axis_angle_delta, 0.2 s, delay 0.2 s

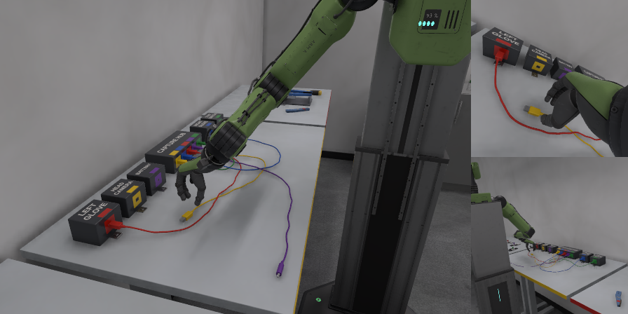R 333 -513 55, 3 -6 -100, -29 -96 5, 29, tips 15 25 124, 24 68 125, 6 69 125, -10 41 66. Base. Camera 984 -109 517, -84 -35 -41, -39 92 -1

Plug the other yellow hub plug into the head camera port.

position: 0.5 -0.6 -3.7; rotation: 0.97 -0.10 0.20 2.4; thumb: 0.0 0.0 0.0; index: 0.0 0.0 0.0; middle: 0.0 0.0 0.0; ring: 0.0 0.0 0.0
base: 0.0 0.0 0.0
